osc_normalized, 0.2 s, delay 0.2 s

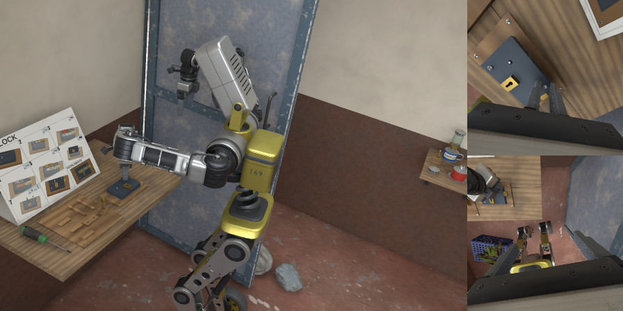R 304 -181 1152, 0 0 -100, 0 -100 0, 110. L 473 1 868, 0 0 -100, 46 -89 0, 16. Base. Camera -237 1425 2005, 16 -83 -53, -95 -27 14

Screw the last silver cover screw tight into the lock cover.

[0.000, 0.000, 0.000, 0.000, 0.000, 0.000, -1.00, 0.005, -0.003, -0.001, 0.001, 0.001, 0.704, 0.70, 0.000, 0.000, 0.000]
